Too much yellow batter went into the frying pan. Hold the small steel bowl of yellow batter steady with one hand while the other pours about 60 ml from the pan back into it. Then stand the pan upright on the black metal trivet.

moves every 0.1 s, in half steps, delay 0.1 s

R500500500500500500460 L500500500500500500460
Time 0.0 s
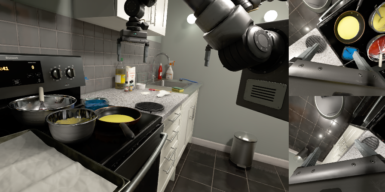C513 R590507465500600500407500464110e654413459 L487507443500600500407500464110e498429382

R497504496498508504460 L501502494500508500460
R491512491493520508460 L501508485498520499460
R484522482487536511460 L503516474496538498460
R475532475482552517460 L502524462495554497471
R467542469474570522500 L503532449494572494500
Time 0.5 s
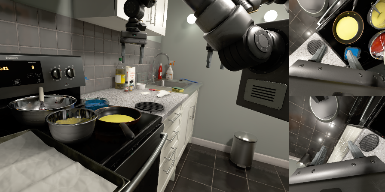C513 R588510462494600495402494480062e655415463 L487509440501600499402500480060e498429380

R459550462467586528500 L502538437492588493500
R453554456456594526500 L504542429491598491500
R451558453448600524500e507588592 L503546422491608488500
R451558453439598520500e501598587 L504548420491610486500
R451558453431596517500e496610582 L503548420492612485500
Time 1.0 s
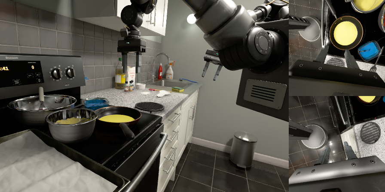C513 R578523453465591479418481555044e658431484 L487519424504599490417508554052e495432372

R451556453424592514500 L503550420493612483500e494510465
R452556454419586511500 L503548422494612481500e502502471
R452556454412580507500 L504548420494612477500e501504473
R453554456407572504500 L504546420495610475500
R453554456402566501500 L504546420496610473500
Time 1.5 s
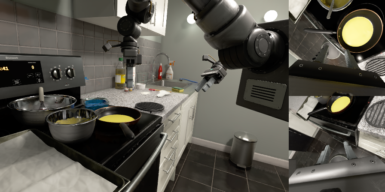C513 R566536441435566463477530593044e656462502 L488531405507598481496519598052e494434363

R452556454396560498500 L503548420497612471500
R454554455395550496500e513718498 L503546420497608469500
R458550459396540494500e520704479 L504544425498600470500
R464544465406532497500e520680463 L503538436499588472500
R469538469418524496500e519656453 L503532445499576477500
